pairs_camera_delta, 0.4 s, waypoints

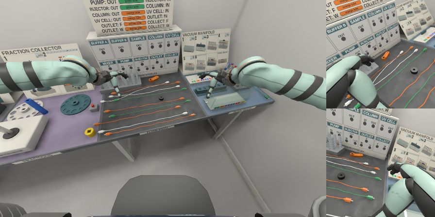R 188 -99 521, -47 55 69, 1 -78 62, 81, tips 12 -31 89, 18 110 89, 3 111 91. L -181 -100 517, 47 55 70, -1 79 -62, 81, tips 13 31 89, 18 -110 90, 3 -111 91. Base. Head 0 46. Camera 1391, -1 -62 -78

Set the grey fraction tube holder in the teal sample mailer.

R: position x=-5 y=-3 z=+6 rotation rx=-0.3 ry=+0.2 rz=-0.2 thumb thumb_x=+0 thumb_y=+0 thumb_z=+0 index index_x=+0 index_y=+0 index_z=+0 middle middle_x=+0 middle_y=+0 middle_z=+0 | L: position x=-5 y=-2 z=+7 rotation rx=-0.6 ry=+0.4 rz=-0.3 thumb thumb_x=+0 thumb_y=+0 thumb_z=+0 middle middle_x=+0 middle_y=+0 middle_z=+0 | base forward=+64 left=+55 turn_left=+6.2
